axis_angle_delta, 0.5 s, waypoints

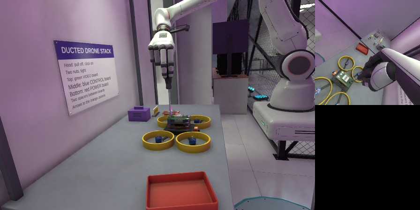R 573 68 1144, 3 1 -100, -15 99 0, 24, tips 22 44 176, 34 88 178, 9 91 177, -14 60 80, -31 60 72. Base. Camera 383 887 1215, 28 -93 -25, -96 -27 -8

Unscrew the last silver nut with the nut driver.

position: 0.0 0.0 -0.1; rotation: -0.01 0.07 1.00 12.7; gripper: 2.6; thumb: 0.0 -0.2 0.0; index: 0.0 0.2 0.0; middle: 0.0 0.2 0.0; ring: 0.0 0.0 0.0; little: 0.0 0.0 0.0
base: 0.0 0.0 0.0
